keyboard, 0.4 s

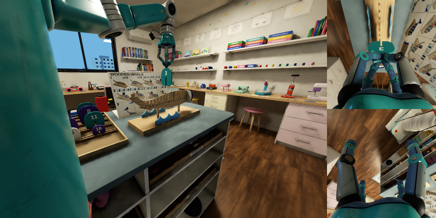R 353 -90 -64, 0 100 0, -62 0 78, 126, tips 0 -73 123, 72 0 123, 0 72 123, -72 0 123. L 16 -55 602, 0 100 0, -100 0 6, 5, tips 0 10 122, 11 0 121, 0 -9 122, -9 0 121. Base. Head 52 17. Camera 1088, 0 30 95, 100 0 0

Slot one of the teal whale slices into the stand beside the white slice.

L> x5 B 102 0 0.2
